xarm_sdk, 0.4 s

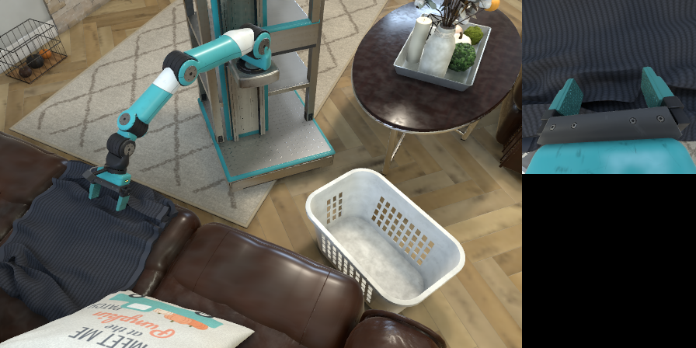R 636 -731 573, 42 -49 -77, -68 -73 9, 94. Camera 1569 -498 1627, -63 19 -76, 32 95 -2
arm.set_servo_cartesian([635.7, -730.7, 572.7, 173.2, -39.3, -38.8])
arm.set_gripper_position(850)

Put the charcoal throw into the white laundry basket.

arm.set_servo_cartesian([635.7, -730.9, 565.6, 173.2, -39.3, -38.8])
